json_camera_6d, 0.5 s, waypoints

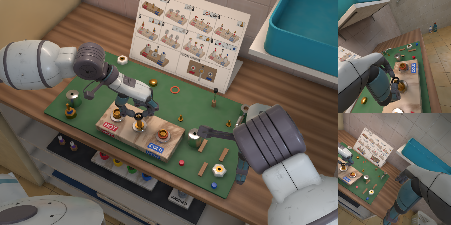R 177 80 783, 1 60 80, 39 -74 54, 119, tips 21 -14 152, 30 130 154, 6 130 155. L -97 8 1171, 6 64 76, -100 5 3, 10, tips 24 -35 133, 26 -78 136, 8 -55 83. Base. Camera 1043, -1 -60 -80
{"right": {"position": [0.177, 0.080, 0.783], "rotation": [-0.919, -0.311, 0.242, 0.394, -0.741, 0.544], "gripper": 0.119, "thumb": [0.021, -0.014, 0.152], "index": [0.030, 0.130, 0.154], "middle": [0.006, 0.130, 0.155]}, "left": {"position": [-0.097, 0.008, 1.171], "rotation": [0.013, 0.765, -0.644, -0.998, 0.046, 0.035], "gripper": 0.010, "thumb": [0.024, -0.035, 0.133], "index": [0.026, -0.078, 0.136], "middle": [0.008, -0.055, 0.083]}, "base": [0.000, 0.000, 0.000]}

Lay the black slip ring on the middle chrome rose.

{"right": {"position": [0.177, 0.080, 0.783], "rotation": [-0.919, -0.311, 0.242, 0.394, -0.741, 0.544], "gripper": 0.119, "thumb": [0.021, -0.014, 0.152], "index": [0.030, 0.130, 0.154], "middle": [0.006, 0.130, 0.155]}, "left": {"position": [-0.096, 0.031, 1.202], "rotation": [0.013, 0.765, -0.644, -0.998, 0.046, 0.034], "gripper": 0.000, "thumb": [0.024, -0.039, 0.132], "index": [0.026, -0.075, 0.135], "middle": [0.009, -0.055, 0.083]}, "base": [0.000, 0.000, 0.000]}
